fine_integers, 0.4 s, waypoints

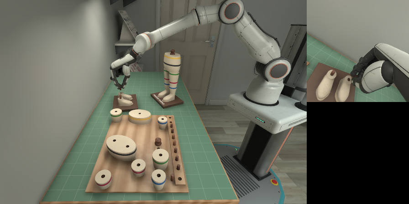R 751 -402 110, 7 -3 -100, 90 -44 7, 0, tips 21 54 176, 34 74 178, 8 74 177, -14 61 80, -32 59 73. Base. Camera 910 464 492, -34 -80 -50, -92 39 1
75109,-40197,11034,26116,16312,606,0,2138,5420,17592,3413,7368,17832,831,7394,17738,-1417,6090,7967,-3161,5928,7273,0,0,0

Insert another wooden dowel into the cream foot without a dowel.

75169,-39819,10347,26119,16317,605,53,2229,6030,17420,3301,6987,17701,826,7194,17636,-1422,6052,7976,-3005,5835,7338,2,13,1
